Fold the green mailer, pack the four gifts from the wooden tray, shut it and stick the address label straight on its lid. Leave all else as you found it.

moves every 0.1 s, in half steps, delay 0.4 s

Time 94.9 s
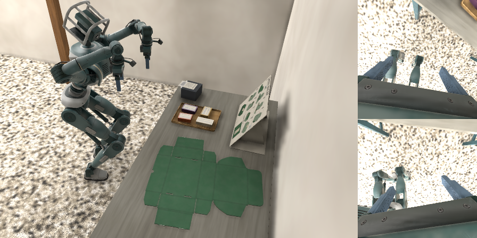C538 R425718599501600500502500400110e358687574 L456728680500600499503499400110e432693750

hold
R500496500 L500496500
R500488500e500488500 L500488500e500488500
R500476500e500476500 L500476500e500476500
R500466500e500466500 L500466500e500466500
R500456500e499460502 L500458500e498460499
R500450500e501456503 L500450500e498456496
R500456500e500458500 L500454500e499458497
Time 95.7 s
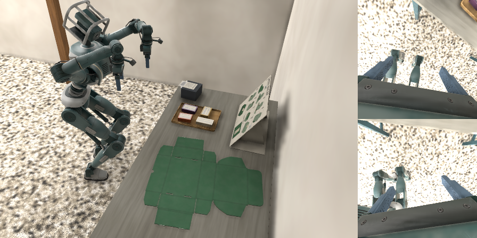C538 R425716600501600500502500400110e358686574 L456726680500600499503499400110e432692750

R500462500e500460500 L498462499e500460500
R500462500e500460500 L500462500e500460500
R500460500e500460500 L500460500e500460500
R500458500e500460500 L500458500e500460500
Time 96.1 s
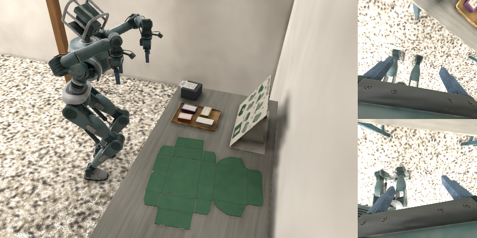C538 R425706599501600500502500400110e358677575 L456716680500600499503499400110e432683750

R500462500e500462500 L500462500e500462500
R500466500e500462500 L500464500e502462501
R500462500e500460500 L500460500e500460500
R500458500e500460500 L500458500e500460500
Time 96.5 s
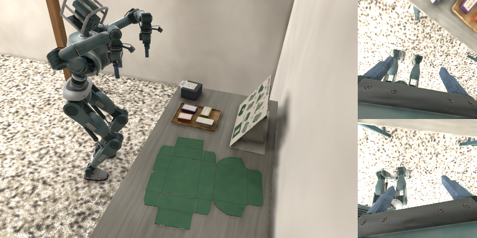C538 R425697599501600500502500400110e358668575 L456707680500600499503499400110e432674749

R500460500e500462500 L500462500e500460500
R500464500e501462498 L500466500e502462501
R500460500e500460500 L500460500e500460500
R500460500e500460500 L500458500e500460500
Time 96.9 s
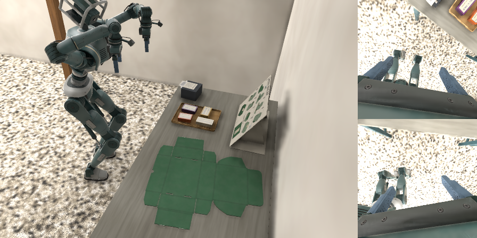C538 R425689599501600500502500400110e358659575 L456698680500600499503499400110e432665749

R500462500e500460500 L500460500e500460500
R500468500e499464497 L500468500e502462504
R500478500e500472496 L500480500e502470504
R500490500 L500490500
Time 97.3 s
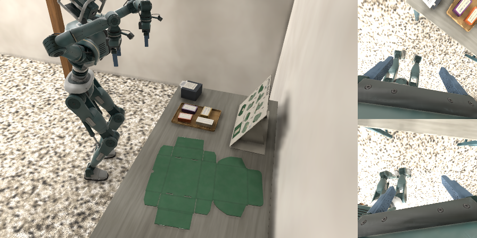C538 R425680599501600500502500400110e358650575 L456689680500600499503499400110e432656750

hold
hold
hold
hold
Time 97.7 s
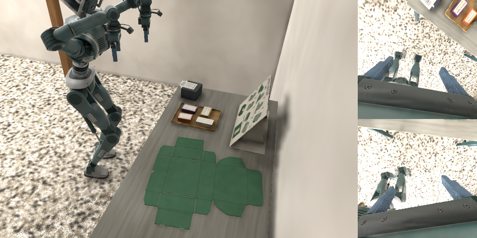C538 R425674600501600500502500400110e358643574 L455683680501600499503499400110e432648750

L500500500
hold
B501498499
B502495499
B503493498
B503491498
B504489497
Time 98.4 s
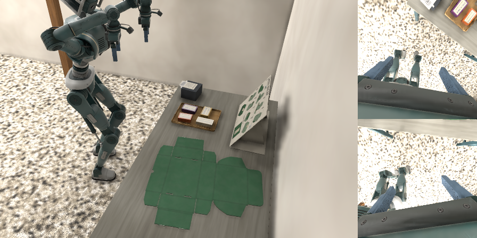C538 R425674600501600500502500400110e358642574 L456683680500600499502499400110e432648750

B505487497
B506485497
B506483496
B507482495
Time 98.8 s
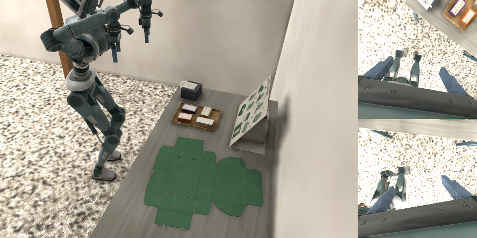C538 R426674596501600500502500400110e358642571 L457683677500600499502499400110e434648747

B508480495
B508478495
B509476494
B510475493
